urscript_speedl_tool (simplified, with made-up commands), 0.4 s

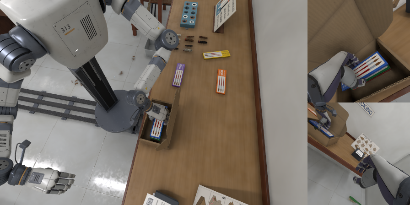R -373 703 -4, 34 94 -6, 92 -34 -18, 21, tips 15 29 124, 21 64 126, 4 64 126, -13 65 122, -27 67 109. L 3 801 266, 2 100 0, -96 2 27, 50, tips 15 -15 124, 21 -80 125, 4 -80 125, -12 -80 121, -27 -76 109. Base. Camera 1676, -3 90 42, 100 3 0

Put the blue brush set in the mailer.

right: speedl(in_tool([0.000, 0.000, 0.000, 0.00, 0.00, 0.00]), a=5)
right: rq_move(200)
right: set_thumb([0.000, 0.000, 0.000])
right: set_index([0.000, 0.000, 0.000])
right: set_middle([0.000, 0.000, 0.000])
right: set_ring([0.000, 0.000, 0.000])
right: set_little([0.000, 0.000, 0.000])
left: speedl(in_tool([0.001, 0.000, 0.062, 0.00, 0.00, 0.00]), a=5)
left: rq_move(163)
left: set_thumb([0.001, 0.016, 0.004])
left: set_index([0.000, -0.011, 0.002])
left: set_middle([0.000, -0.007, 0.002])
left: set_ring([-0.001, -0.003, 0.001])
left: set_little([0.000, 0.000, 0.000])
set_base([0.000, 0.000, 0.000])
